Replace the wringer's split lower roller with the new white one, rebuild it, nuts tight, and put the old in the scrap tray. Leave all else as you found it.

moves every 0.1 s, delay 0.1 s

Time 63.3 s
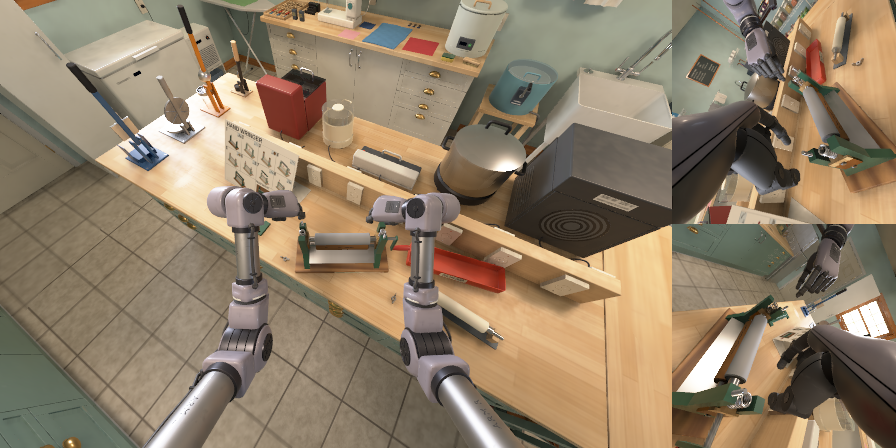C560 R536657343499594534402493518021t515521624i523571625m505543574r489540566l473537560e552641252 L467650343500594534403508479021t515479624i523429625m505457575r489460566l473463560e455639253 E500560

B498493502
hold
hold
hold
hold
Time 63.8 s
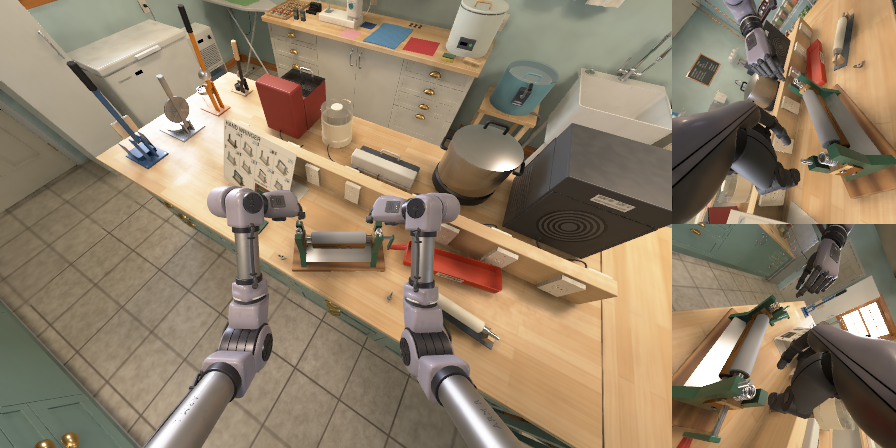C560 R534656344500594534402492520021t515521624i523571625m505543574r489540566l473537560e547640253 L464650345501594534402507481021t515479624i523429625m505457575r489460566l473463560e450638256 E500560

hold
R502507500 L501510500
R505514499 L503520499
R507522498 L505530498
R506524499 L505533499
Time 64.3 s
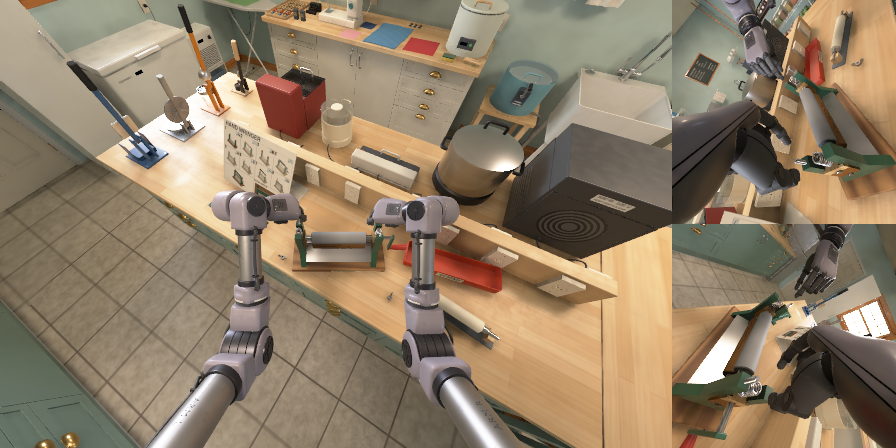C560 R536662344500594534402493520021t515521624i523571625m505543574r489540566l473537560e549641251 L466657345501594534402507481021t515479624i523429625m505457575r489460566l473463560e451640253 E500560

R503523500 L504533499
R502519500 L502528499
R501514500 L500521499
R500510500 L500514500
R499506500 L500508500
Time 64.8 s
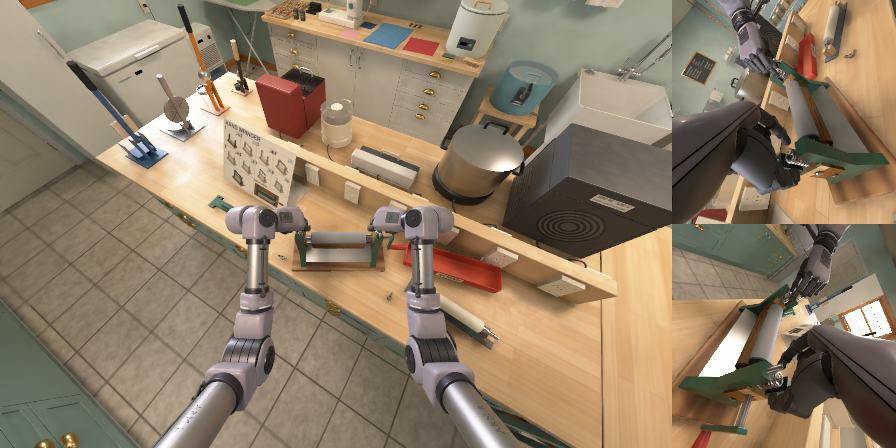C560 R537671344500594534402492520021t515521624i523571625m505543574r489540566l473537560e550643249 L466670345501594534402507481021t515479624i523429625m505457575r489460566l473463560e451642249 E500560

hold
R500500500
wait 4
L499500500
hold
hold
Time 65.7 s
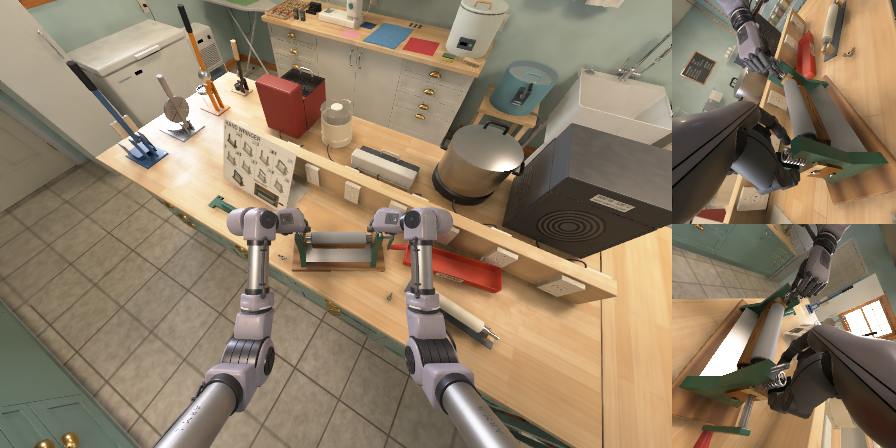C560 R537671344500594534402492520021t515521624i523571625m505543574r489540566l473537560e550643248 L466671345501594534402507481021t515479624i523429625m505457575r489460566l473463560e451643249 E500560

hold
Rt500504500i500497500 Lt500496500i500503500
Rt500507500i499494500 Lt500492500i499506500
Rt500510500i499491500 Lt500489500i499510500
Rt500511500i499489500 Lt500488500i499511500
Rt500502499i500497499l500500499 Lt500498499i500503499
Rt501506498i500494498m500500498r500500498l500500498 Lt501494498i500506498m500500498r500500498l500500498
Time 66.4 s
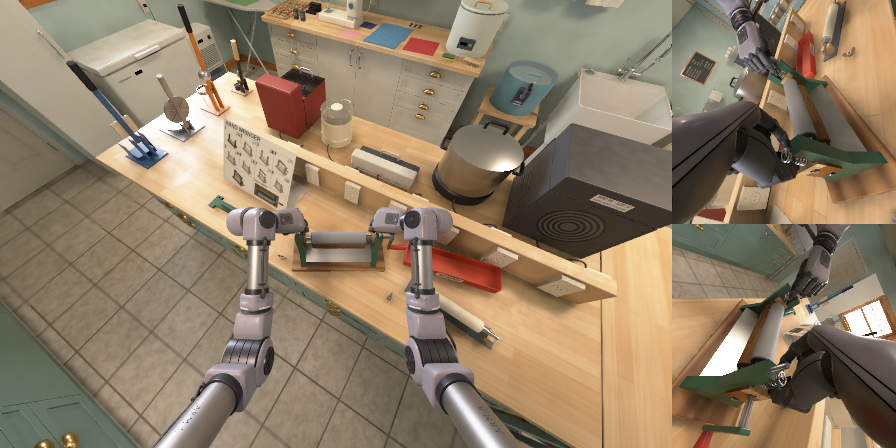C560 R537671344500594534402492520008t515530625i522563626m505543574r489540566l473538560e550643248 L466671345501594534402507481007t515469625i522437626m505457575r489460566l473463560e451643249 E500560

Rt501510497i499491496m500500497r500500497l500500497 Lt501490496i499510496m500500497r500500497
Rt501511497m500500497 Lm500500497l500500497
R500499500i499491497m500500497r500500497l500500497 L500498501t501490497i499510497m500500497r500500497
R500496500i499491497m500500497r500500497 L500495500t502491498m500500497r500500497l500500498
R500492500m500500497l500500498 L500493500t503491498m500500497l500500498
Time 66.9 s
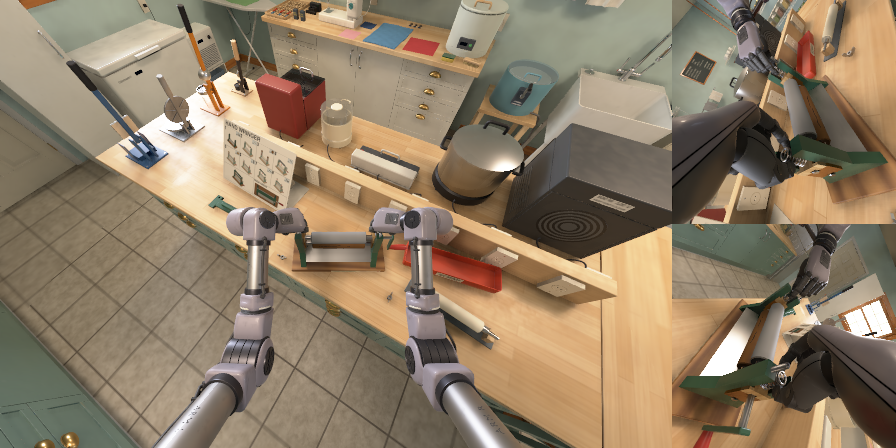C560 R537671344500594534402492520006t514532624i522561625m505544570r489540562l473538556e550643248 L466670345501594534402507481005t514468623i522439625m505456570r489460562l473463556e451642249 E500560

R500490500t503509498m500500497r500500497l500500498 L500491500m500500497r500500497l500500498
R500487500m500500497l500501498 L500487500
R500480500 L500480500m500500497r500499497l500499498
R500475500m500500497r500501497l500501498 L500474501
R500471500 L500471501m500500497r500499498l500499498
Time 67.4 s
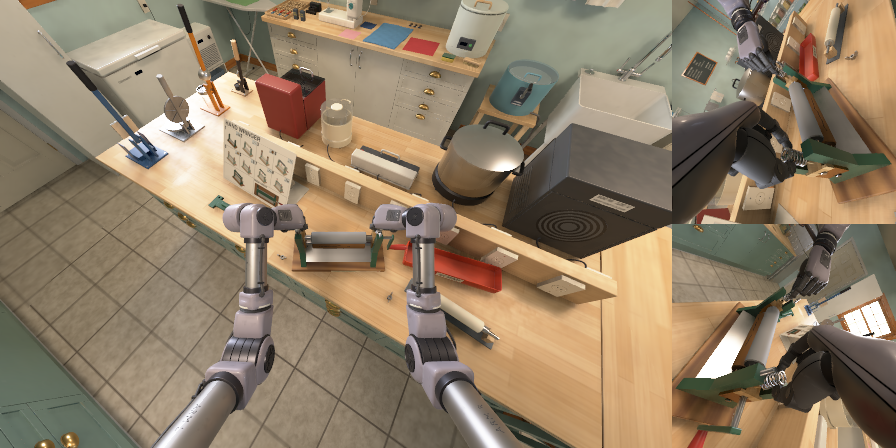C560 R537663344500594534402492520006t514532624i522561625m505544566r489540559l473538553e550642250 L466663345501594534402508481006t514468624i522439625m505456566r488459558l473462554e451641251 E500560

R500474500 L500474500
R500479500m500501498r500501499l500501499 L500479500
R500486500 L500486500m500499498r500499499l500499499
R500493501
hold
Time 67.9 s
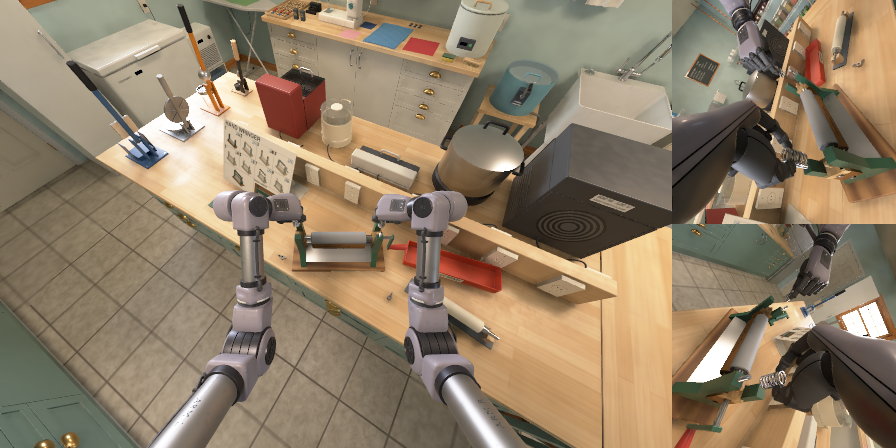C560 R537653344500594534402492520006t514532624i522561625m505545563r488542556l472540551e550640253 L466652345501594535402508481006t514468624i522439625m505456563r488458556l473461552e452639254 E500560

hold
hold
R506494494 L494493503500497500500
R513487488 L487486507500494500500
R522483481501500500500 L478482512500491500500
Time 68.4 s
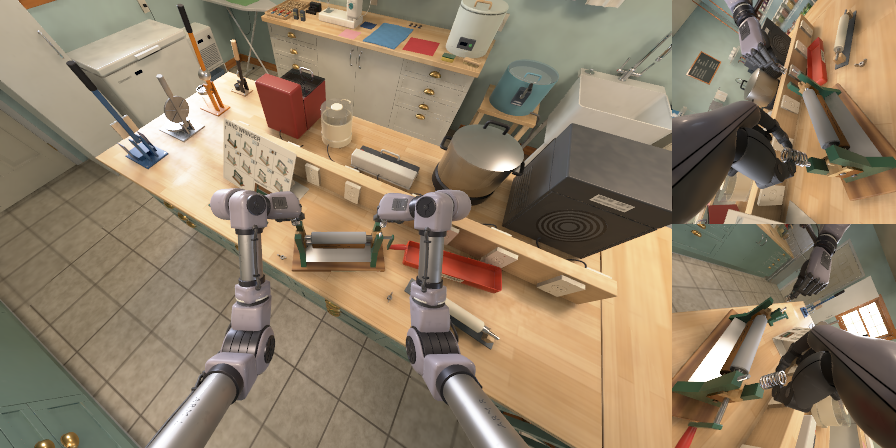C560 R540649341500594534402492520006t514532624i522561625m505545563r488542556l472540551e552640253 L463648347499594534403508476006t514468624i522439625m505455563r488458556l472461552e450638256 E500560

R529485475 L471485516500488500500
R532499472 L470504516500485501500
R532515472500500500500 L473525515500484501500
R525533478 L481542509500484500500t504490498r500499500l500499499
R516545486501500500500 L488548506501485500500
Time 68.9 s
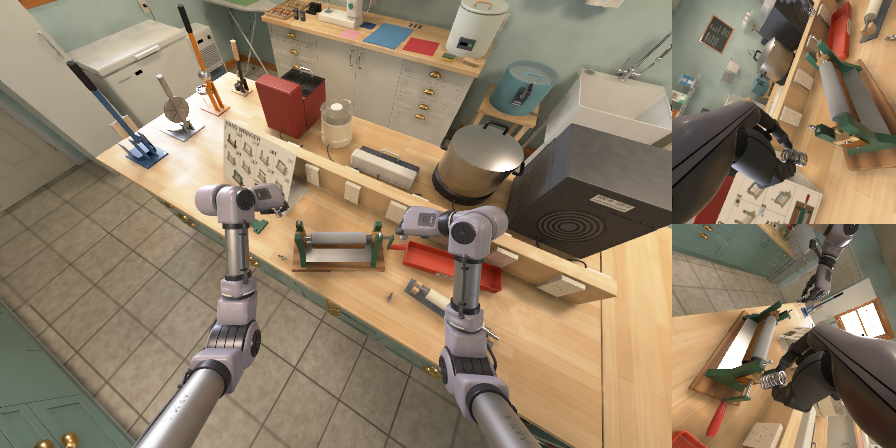C560 R555655328500593536402493521006t514532624i522561625m505545563r488542556l472540551e572646239 L449658354490594532413507451006t515468624i522439625m505455563r488457556l472460551e443639256 E500560

R510552491 L494551503501485501500
R507553493 L497553502501486501500
R505553495501500500500 L497553502501486501500
R505553496 L497552502501486501500
R505552496 L497551502501486501500
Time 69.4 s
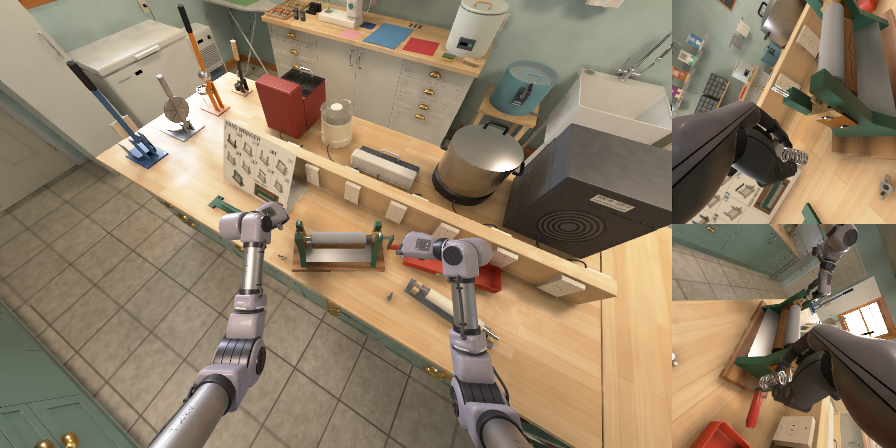C560 R558681325500593537402492521006t514532624i522561625m505545563r488542556l472540551e573650227 L446682355482594529427507432006t516468624i522438625m505455563r488457556l472460551e447644248 E500560

R505552495501500499500 L498552502501486500500
R504553495 L498552501501487500500
R504550495501500500500 L498548501501488501500
R504544498 L499542501501492501500
R502535499 L501534500
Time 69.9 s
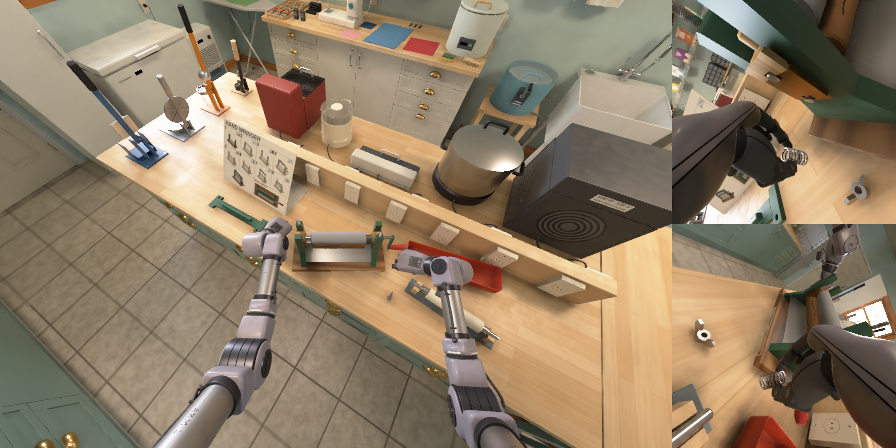C560 R561708323500593538402492520006t514532624i522561625m505545563r488542556l472540551e571651225 L445707356476594525443507418006t516468624i522438625m505455563r488457556l472460551e450643249 E500560

R500524500 L500523500500499500500
R500515499 L500515500
R500510500 L501510500
R500508500t503510497r500501499l500501499 L501508500
L500504500t501490497
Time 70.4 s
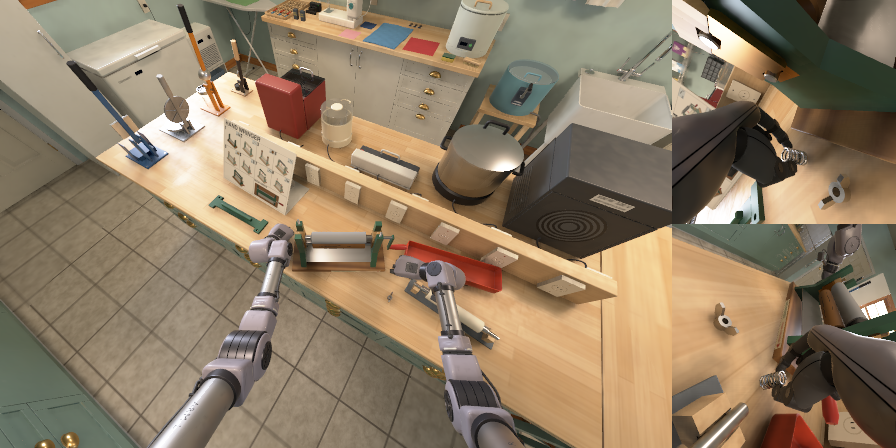C560 R561717323501593538402492520006t514532624i522561625m505545563r488542556l472540551e570650227 L445716356476594525444507417006t516468624i522438625m505455563r488457556l472460551e449641252 E500560

R500501500
hold
hold
Rt502507498i499493498 Lt502493498i499507498
Rt501502499i500498499 Lt501498499i500502499
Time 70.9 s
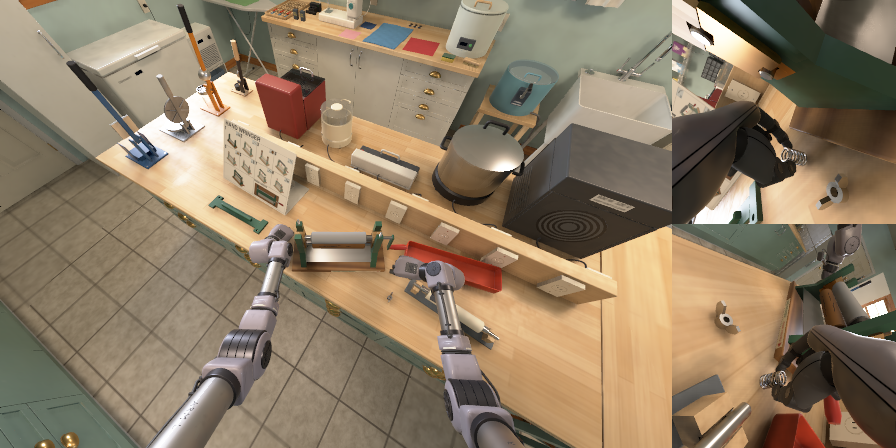C560 R561717323501593538402492520006t515532624i522561625m505545563r488543555l472540550e570650227 L445716356476594525444507417006t514468624i522438625m505455563r488457556l472460551e449641252 E500560

Rt500499500i500501500 Lt500501500i500499500
hold
Ri500501500 Lt500501500i500499500
Rt500499500i500501500 Li500499500
Rt500497500i500503500 Lt500503500i500497500
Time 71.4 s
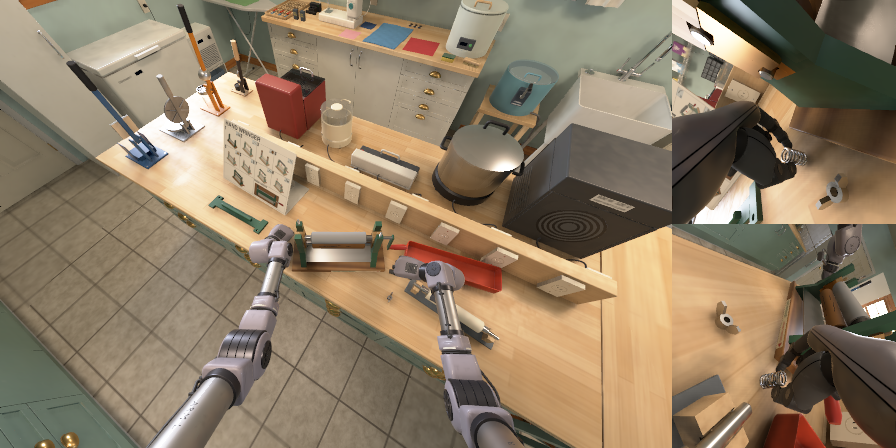C560 R561717322501593538402492520009t514530624i522563625m505545563r488543555l472540550e570650227 L445716356476594525444507417009t514470624i522436625m505455563r488457556l472460551e449641252 E500560

Rt501491500i501507500m500499503r500499503l500499502 Lt501507500i501494500m500501503r500501503l500501502
Rm500499507r500499505l501498505 Lt501508500i501493500m500501507r500501505l501502505
Ri500505501m500499509r500499505l501498506 Lm500501509r500501505l501503506
Rr500499505l501498506 Lr500501505l500502506
Rm500500505r500499505l500499504 Lm500500505r500501504
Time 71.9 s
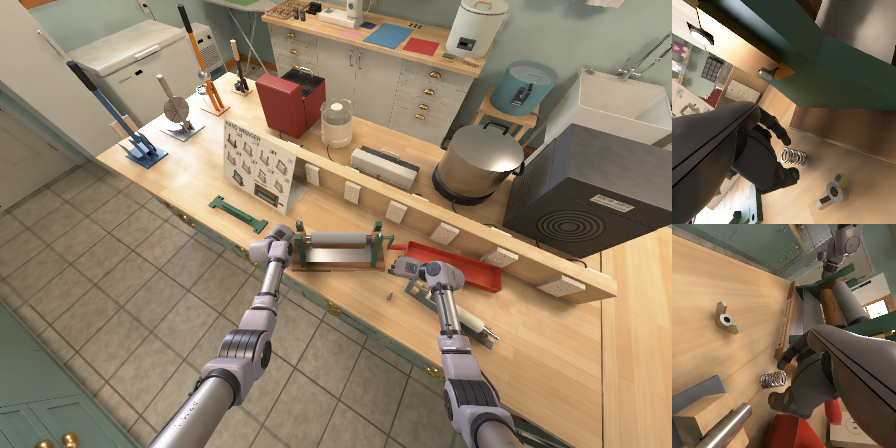C560 R561717323501593538402492520021t515521624i523571626m505543571r488541561l473538556e570650227 L445716356476594525444507417020t515478624i523429625m505457571r488458562l473463557e449641252 E500560

R500499500r500499505 L500499500r500502504
R500493500l500500502 L500494500r500501503l500500501
R500486500i500501500l500500501 L500486500m500500501l500500501
R500478500 L500479500
R500474500 L500474500
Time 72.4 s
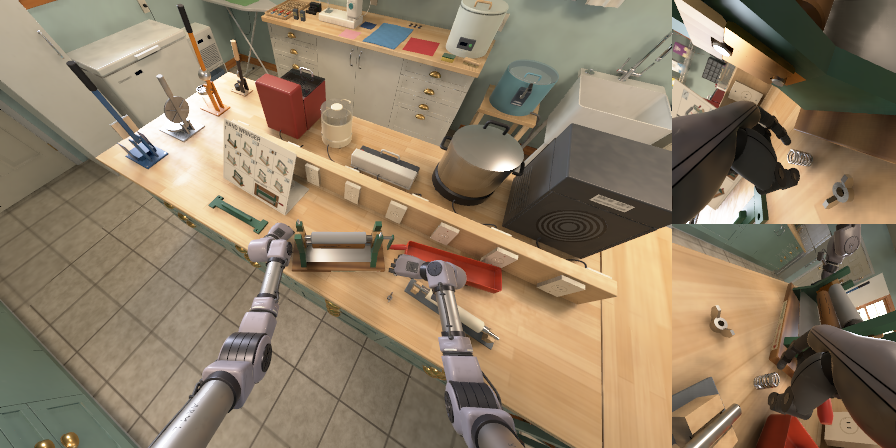C560 R561711323501593538402492520021t515521624i523572626m505543574r489541566l473537559e571651225 L445711356476594525444507417020t515478624i523429625m505457574r489460566l473463559e450642250 E500560

R500471500 L500471500
R500471500 L500471500
R500477500 L500476500
R501484500 L500484500
R500492500 L500492500
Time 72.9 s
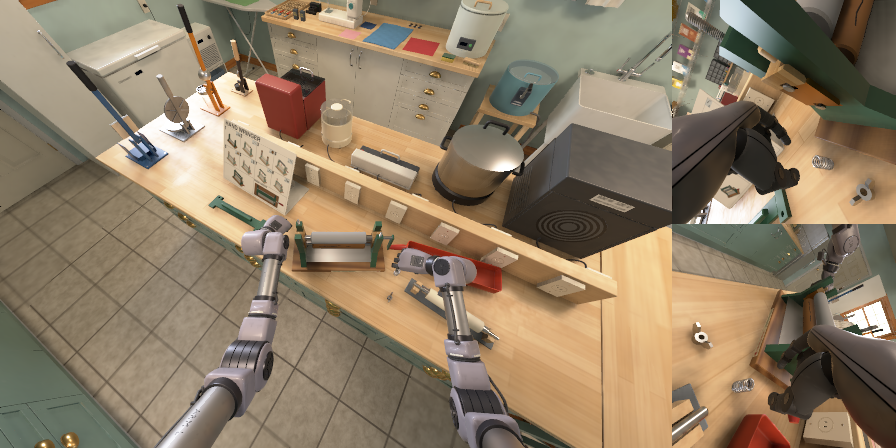C560 R561698322501593538402493520022t515521624i523572626m505543574r489541566l473537559e573651223 L445698356476594525444507417020t515478624i523429625m505457574r489460566l473463559e450644247 E500560

R500497500
hold
hold
Li500499500
Lt500504501i500495501m500500504r500500501
Lt500514502i501486502m500497520r500502513l500502506
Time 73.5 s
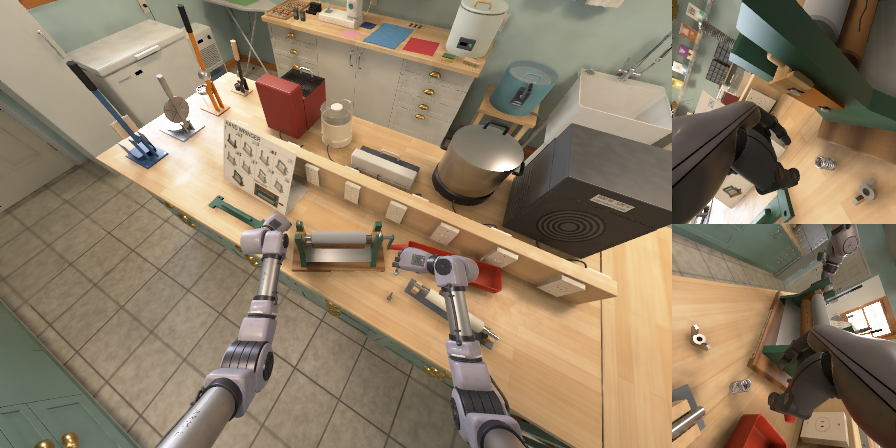C560 R561698322501593538402492520022t515521624i523572626m505543574r489541566l473537559e573651223 L445697356476594525444507417024t515480625i523426626m505457576r489460567l473463559e450644247 E500560

Lt500525501i502475501m500476542r500493537l500499527
Lt500528499i502474499m500445546r497457554l496475546
Lt500521497m500447531r495439543l489444541
Li501490497m500463509r496447519l488441519
Lm500481500
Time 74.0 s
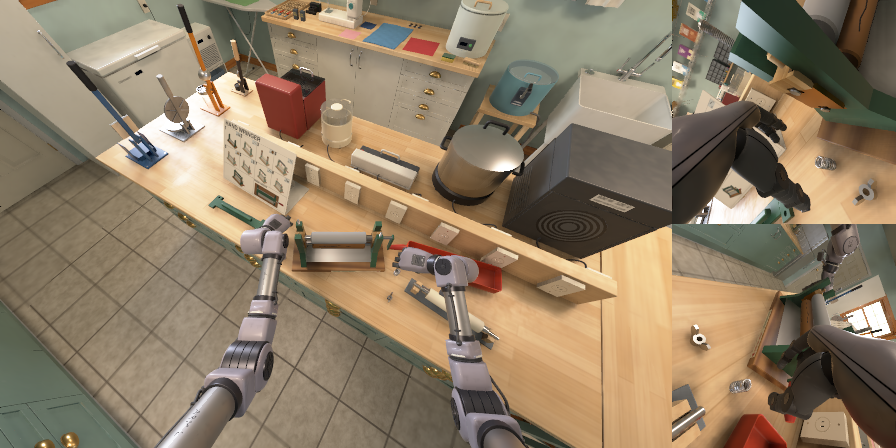C560 R561698322501593538402492520022t515521624i523572626m505543574r489541566l473537559e573651223 L445697356476594524444507417096t515511623i526397625m505401626r485404623l463409609e450644247 E500560

Lr499486498l496483493
Lm500494500
Ll498492496
Rt500497501i500505501m500500504r500499501
Rt499487502i501515502m500503520r500498514l500498506
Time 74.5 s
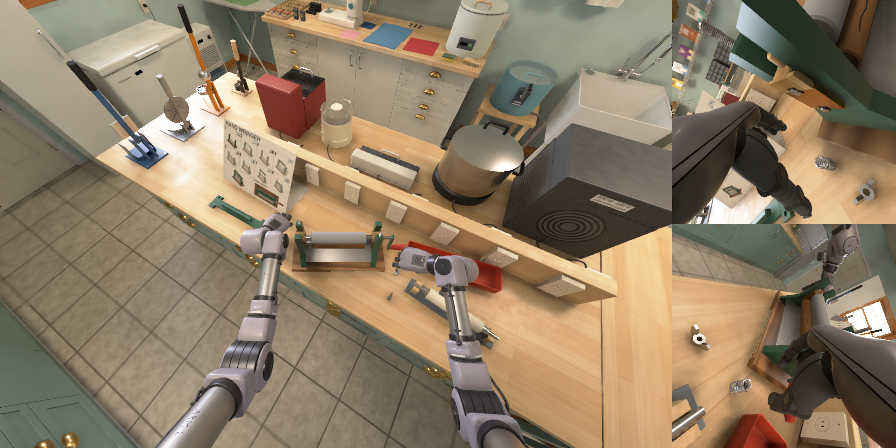C560 R561698322501593538402492520022t515521624i523573626m505543575r489540566l473537559e573651223 L445697356476594525444507417096t515512623i525399626m505394625r484394622l461400605e450644247 E500560

Rt500477501i503527500m500524542r500507537l500501527
Rt500473499i503527498m500555546r497544554l496525546
Rt500478497i502517497m500553531r495561543l489557540
Ri501509497m500540510r496553519l488560519
Ri500503499m500518500
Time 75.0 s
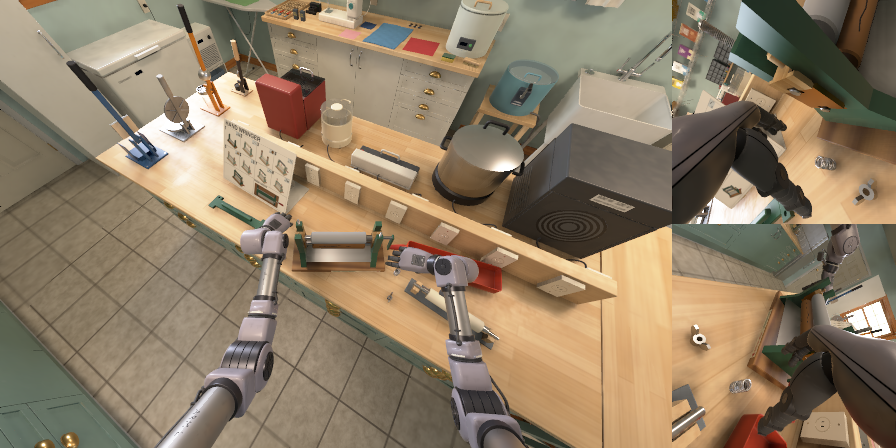C560 R561698322501593538402492520096t515490623i526604625m505597626r485593624l464584610e573651223 L445697356476594525444507417096t515512623i525399626m505394625r484394622l461399604e450644247 E500560

Rm500509499r499514498l496517494
Rl498507496
hold
hold
hold
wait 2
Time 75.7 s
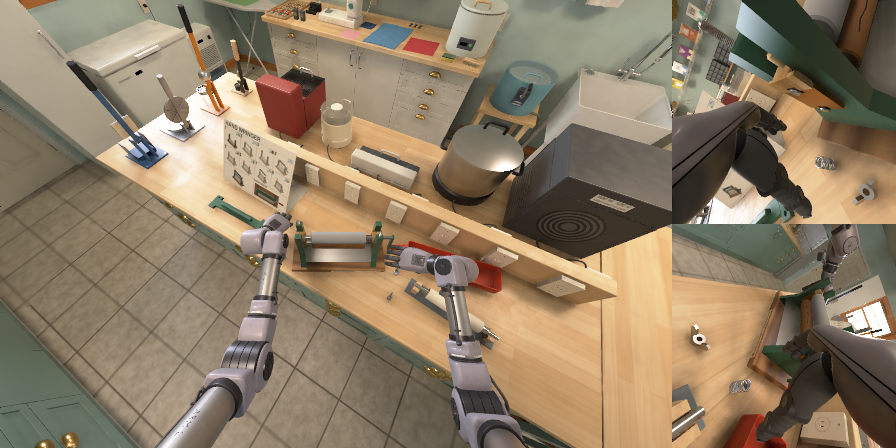C560 R561698322501593538402492520096t515488623i526605624m505606625r484606622l461599605e573651223 L445697356476594525444507417096t515512623i525399626m505394625r484394622l461399604e450644247 E500560

hold
R500492500500499500500t500506501i500496501m500498500r500499500l500498501 L500491500500503500500t500495501i500498499m500501500r500501500l500502501
R500483501499499499500t500510501i499492501m500495500r500495500l501495502 L500481500499507500500t500492501i500502500m500505500r500504500l501504502
R500473501498498499500t500512501i499490501m500492500r501492500l502493503 L499470501498511500500t500489501i500505500m500508500r501508500l501506503
R500467501497497499500t500512501i499490500m500490500r501490499l502492503 L499462501497514500500t500489500i499506499m500510500r501510500l502507503
R500461501497497499500t500511500i499490500m500489500r501490499l502493501 L499457500496516499500t500489500i500504498m500511500r501511500l502508503
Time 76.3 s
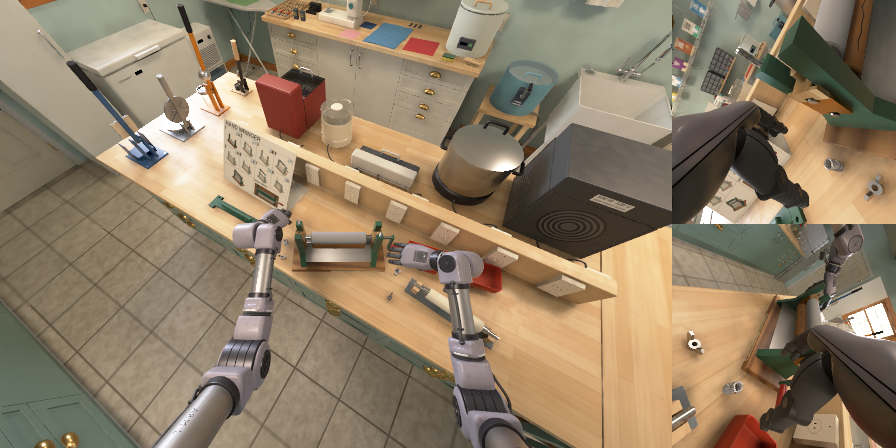C560 R561687322501593536402494518081t515500624i525594626m505598625r485598622l463589609e575650225 L445686356479594526433505426082t515501624i525406628m505401625r485401622l462406607e448643249 E500560

R500457502496497500500t500512500i499489500m500489500r501490500l502493500 L499454500495518499500t500489500m500511500r501511500l502509502
R498455502496497500500t500512500i499489500m500489500r501489500l502492499 L500454500495518499500t500489500i500503499m500511500r501511500l502509501
R496456505496497499500t500505500i499489500m500489500r501489500 L503457499496518499500t500493500i499506500m500511500r501511500
R490458509495496499500t500504500i500496500m500489500r501489500l500500499 L507461496496518499500t500495500i499509500m500511500r501511500l501504500
R483462515494495499500t500503500i500496500m500495500r500495500l500499500 L512467493495518499500t500497500i499511500m500505500r500504500l501505500
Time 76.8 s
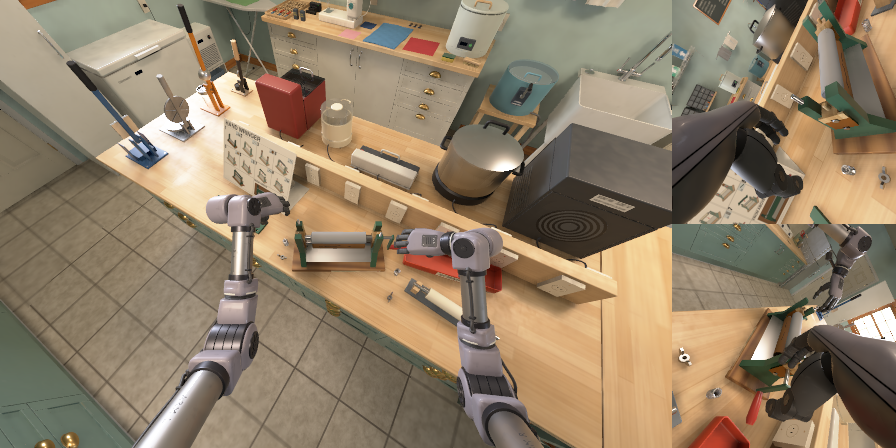C560 R558665324500596529401496512052t515513624i523579626m505581625r486582621l465578609e576646236 L446663355488596525412501452056t515487624i524414626m505418625r486419622l465418609e441637258 E500560

R476473521494496499500t500499500i500499500m500501500r500496500 L519476489495518499500t500497500i500504500m500504500r500504500l501504500
R470483525495496499500t500504500i500496500m500501500l500499500 L525484485495518499500i500504500m500502500
R466494527496496499500t501500500i500499500m500498500 L531493482495518499500i500501500
R466501527496496499500t500502500i500499500m500499500 L534501481495518499500t500494499i500504499m500503499
R471508523496497499500t500506500i500498500m500497500 L529509484496516500500t500499500i500502500m500501500
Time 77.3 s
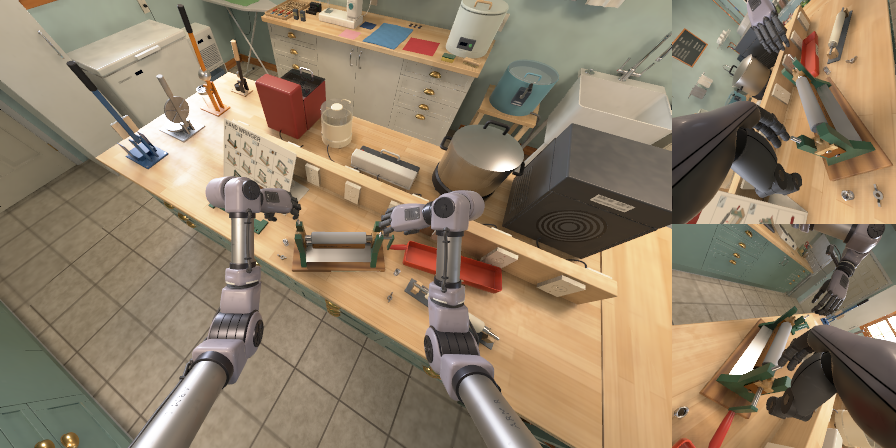C560 R542658338500598519400499504047t515516624i523577626m505579625r486578622l465578609e557638256 L462657346497598519401499486044t515482624i523422625m505423625r486422622l465422609e447634262 E500560

R477513519497497499500t500501500i500501500 L521514488496514500500
R486515511498498499500 L512515493497511499500m500499500
R493514505499499499500t500497500 L506514497498508499500
R498508502 L502509499
hold
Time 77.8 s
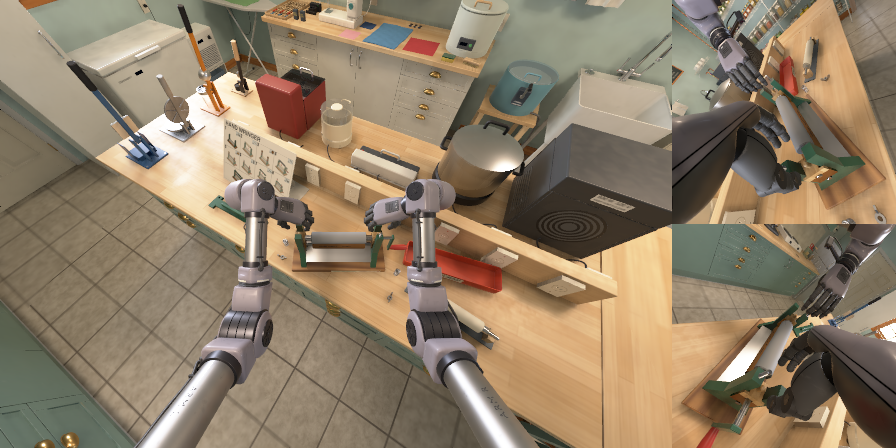C560 R536664342501599516400500501046t515516624i523577626m505577625r486578622l465578609e550634261 L467663343500599516400499500046t515483624i523422626m505423625r486422622l465422609e451633262 E500560

R501501500500500500500
hold
R501502500 L500501500
R500509500 L500509500500501500500
R500518500 L499518500
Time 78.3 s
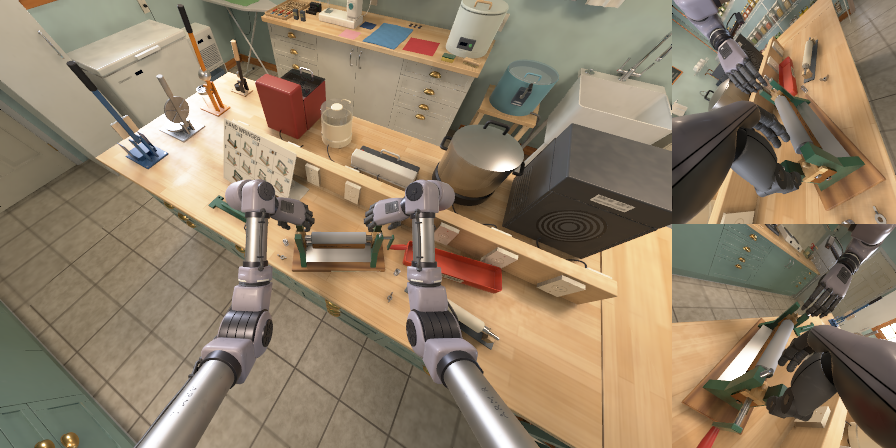C560 R537665343501599516400500501046t515516624i523577626m505577625r486578622l465578609e551634261 L467664344500599516400500501046t515483624i523422626m505423625r486422622l465422609e450633262 E500560

R500525500499500500500 L499525499
R501526500 L499527500
R501521500 L500522500
R500517500 L500517500
R500513500 L500513500
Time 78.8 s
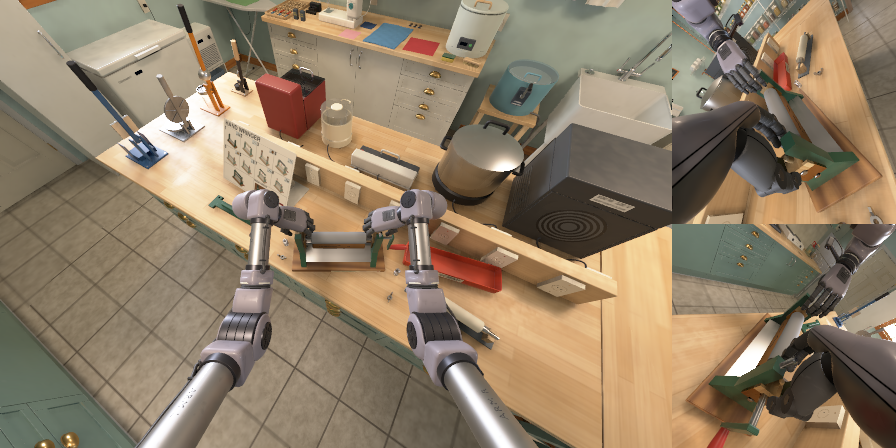C560 R537678343501599515400500501046t515516624i523577626m505577625r486578622l465578609e551635260 L466677343500599515400500501046t515483624i523422626m505423625r486422622l465422609e450635261 E500560

R500512500 L500511500
R500507500 L500507499
hold
L500501499
R500502499500500500500m500501500 Lm500499501
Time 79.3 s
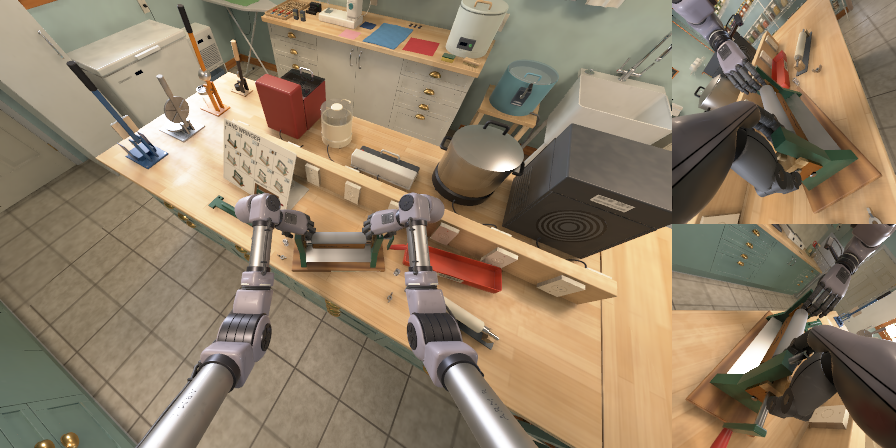C560 R537680343500599515400500501046t515516624i523577625m505577625r486578622l465578609e551635260 L467679343500599516400500501045t515483624i523422626m505423625r486422622l465422609e450635260 E500560

hold
Rt500502500i500498500m500499500r500498500l501497500 Lt500498500i500502500m500501501r500502500l500502500
Rt500505500i499495500m500495500r500495500l501494500 Lt500495500i499506500m500504500r501506500l501505500
Rt500509500i499491500m500492500r501492500l502491500 Lt500491500i499509500m500508500r501509500l502508500
Rt500507500l501496500 Lt500490500i499506500m500505500r501506500l501505500
Rt500504499i500496499m500501500r500495500l501496500 Lt500496500i499506500m500505500r501506500l501505500
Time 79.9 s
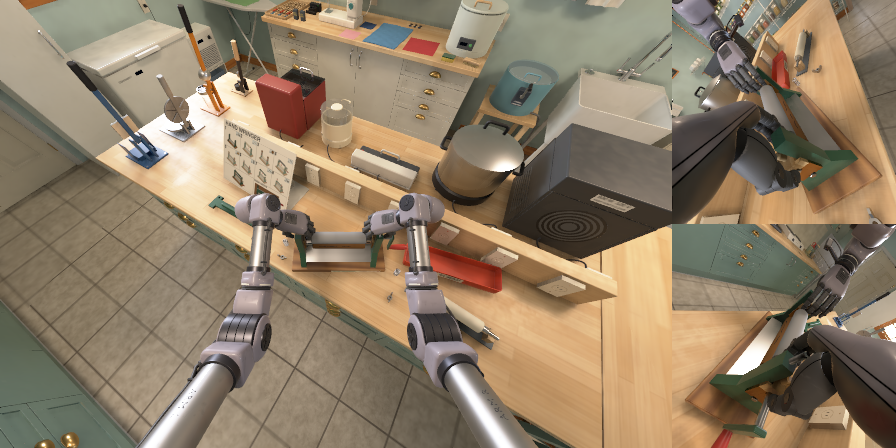C560 R536680342500599515400499501036t515522624i523575626m505571625r487572622l467571609e551635259 L467679343500599516400500501035t515477624i523428626m505428625r487429622l467428609e450635260 E500560

R501501500t501508499i499493499m500499500r500496500l501497500 Lt500501500m500501500l501505500
Rt501509498 Lt500497499i500505499m500502499r500505499l501505500
Lt501491498i500506498m500502499r500502499
Rt500508498i499493499m500496499l500498500 Lt501489497m500502499
Li500506499m500503500l500502500
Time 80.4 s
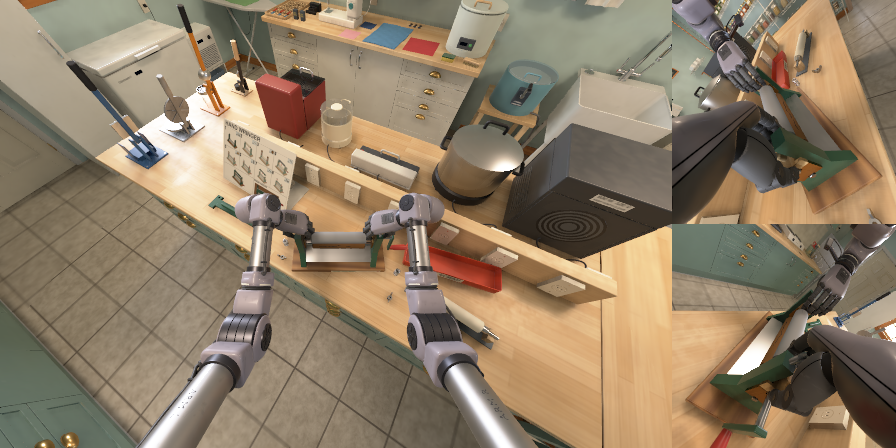C560 R537680342500599515400500501031t515526624i523572626m505571625r487568622l468568609e551635260 L467679343500599516400500501031t515476624i523430625m505430625r487433622l468434609e450635260 E500560

Rl500498500
Lt500492499r500501500
Lt500491499m500504499
hold
R500498500 L499498500
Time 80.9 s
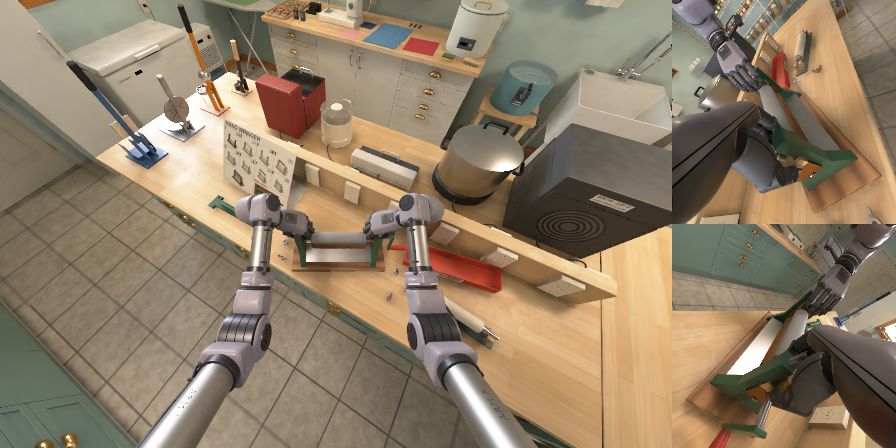C560 R537680342500599515400500501030t515526624i523571626m505571625r487568622l468566609e551635260 L467679343500599516400500501030t515475624i523430626m505430625r487433622l468436609e450635260 E500560

R500494500 L500494500t501491498
R500489500t501507499i500496499 L500488500t501492498i500505499m500503499
R500484500t501506499i500497499m500497499 L500484501t502494499i500504499
R500477500 L500477501
R500471500 L500471500m500503499r500501500
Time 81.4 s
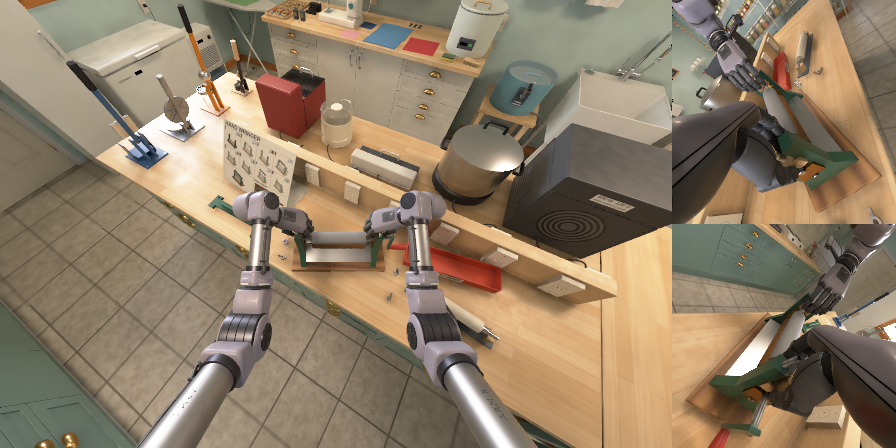C560 R537674342500599515400500501031t515525624i523570625m505571625r487568622l468566609e551635260 L466674343500599516400500501030t515475624i523430626m505430626r487433622l468436609e450634261 E500560

R500467500m500498500 L500466500
R500467500 L500467500t501493498i500505499
R499472500 L500472500i500504499
R500478500 L500478500r500501500
R500488500 L500488500t500494499
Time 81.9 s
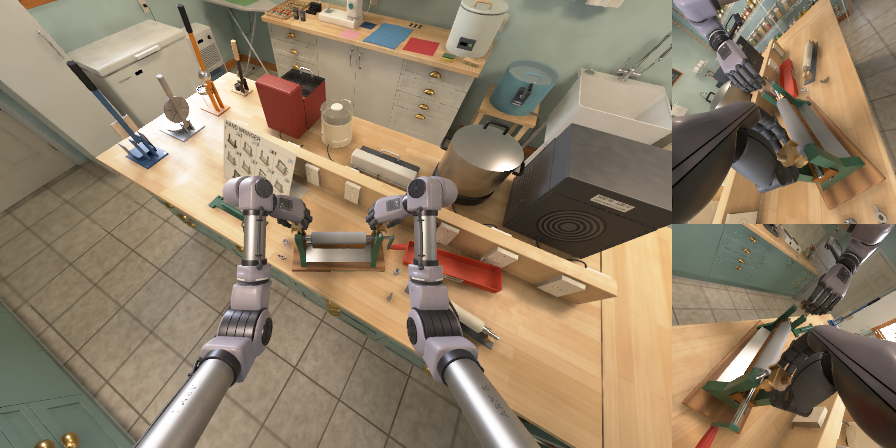C560 R537658342500599515400500501031t515525624i523571625m505571626r487567622l468566609e551632263 L466658343500599516400500501030t515475624i523430625m505430625r488434622l468436609e451632264 E500560

L500496501
R500500500 L500500500
hold
R500498499 L499499500
R503491495501502500500 L494496501500498500500
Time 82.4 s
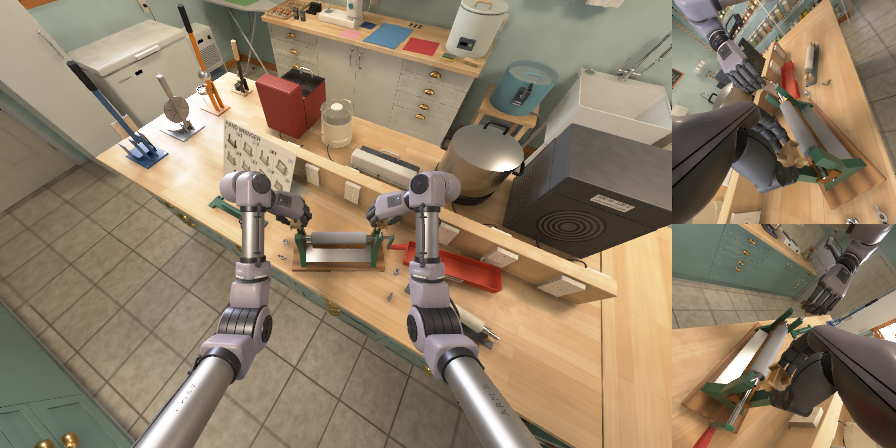C560 R537656343500599515400500501031t515525624i523571625m505571626r487567622l468566609e551632263 L466656343500599516400500501030t515476624i523430625m505430625r488435622l468436609e450631264 E500560

R506484488502505501500 L487491503500495500500
R513484476505509501500 L479488504500492500500
R519488464507511500500 L472487505501489500500
R525493454508511499500t501508499i500496500m500497499r500499500 L464488506501487501500
R527498452507509499500i500495499m500496498 L461491508501486501500
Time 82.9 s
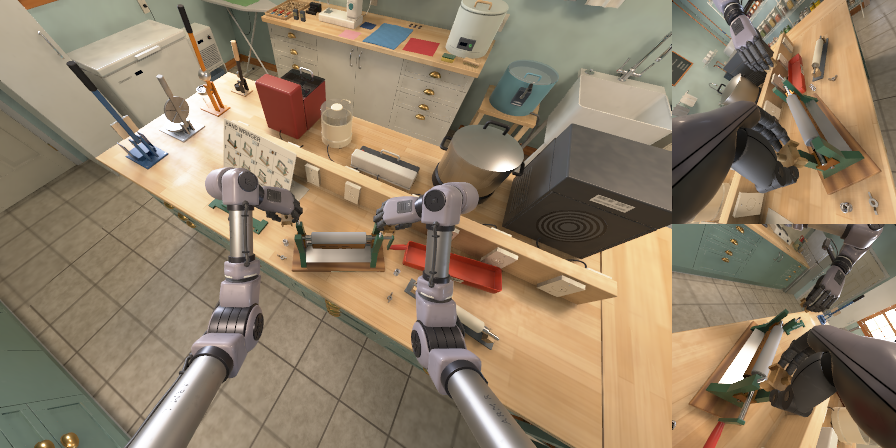C560 R545649328503597525401499516031t515525624i523571625m505571626r487567622l468566609e557643248 L454650346497599516401499485030t515476624i523430625m505430625r488435622l468436609e441631265 E500560

R527500452506506498500t501509498 L461499509501486501500
R527501450505502498500t501510498i500494499m500495499r500499500l500499500 L463509507501485501500
R528501450502498498500 L469522505501484501500
R529502452500494498500 L478531504501484501500t501491498r500501500
R527505456497491500500 L485536504501486501500i500505499
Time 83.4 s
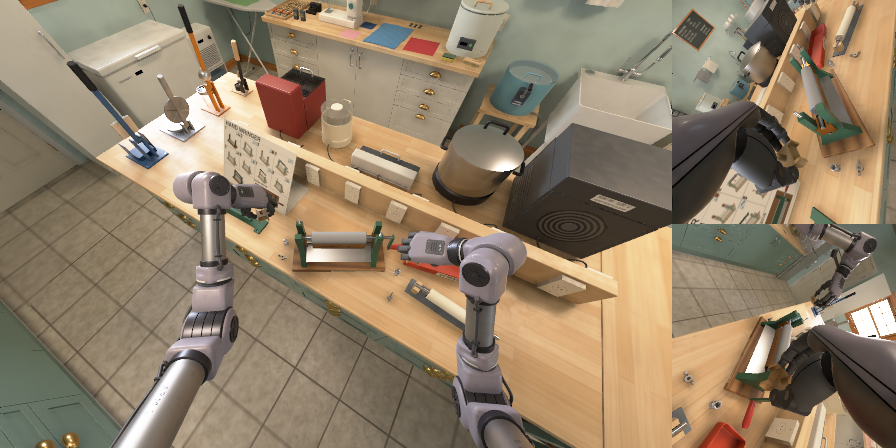C560 R559649303508594532402502518030t515526624i523570626m505570626r488566622l468565609e588646220 L436656350491598515409498458030t515476624i523430625m505430625r488435622l468436609e431634260 E500560

R525510457495490501500 L489538503502486501500t501490498m500503499
R522521461495491502500 L491541502502486502500
R519534467495493503500 L493545501501486502500r500501499
R513546479498496503500 L493545501501486502500
R507552490501499501500 L494543501501487501500
